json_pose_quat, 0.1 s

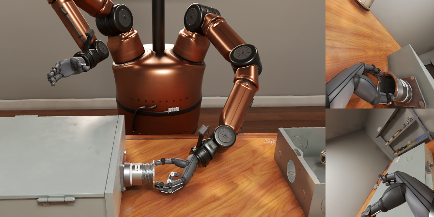R 497 -259 291, 95 32 5, 32 -94 -11, 81, tips 13 -10 103, 18 89 104, 3 90 105, -11 90 102. L 652 -13 51, 1 -100 0, -84 -1 54, 49, tips 12 -8 105, 20 -69 105, 6 -69 105, -8 -36 47. Camera 1448 -24 634, -90 3 -44, 3 100 0
{"right": {"position": [0.497, -0.259, 0.291], "rotation": [0.155, -0.685, -0.075, -0.708], "gripper": 0.081, "thumb": [0.013, -0.010, 0.103], "index": [0.018, 0.089, 0.104], "middle": [0.003, 0.090, 0.105], "ring": [-0.011, 0.090, 0.102]}, "left": {"position": [0.652, -0.013, 0.051], "rotation": [0.618, 0.622, -0.337, 0.343], "gripper": 0.049, "thumb": [0.012, -0.008, 0.105], "index": [0.020, -0.069, 0.105], "middle": [0.006, -0.069, 0.105], "ring": [-0.008, -0.036, 0.047]}}

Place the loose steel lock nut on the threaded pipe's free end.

{"right": {"position": [0.497, -0.259, 0.292]}, "left": {"position": [0.652, -0.016, 0.050], "rotation": [0.618, 0.623, -0.337, 0.343], "gripper": 0.016, "thumb": [0.014, -0.031, 0.101], "index": [0.019, -0.058, 0.104], "middle": [0.005, -0.058, 0.102], "ring": [-0.008, -0.036, 0.048]}}
